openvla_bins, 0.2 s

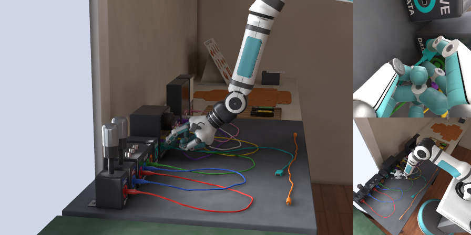R 2 106 1788, -73 62 28, -2 -43 90, 26, tips 0 18 120, 39 -3 151, 13 19 146, 17 -13 99, 23 8 77. Base. Camera 519, 0 -98 -21

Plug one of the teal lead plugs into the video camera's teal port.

128 128 128 128 128 128 75 128 128 128 117 126 127 129 126 127 128 128 128 128 128 128 128 128 128
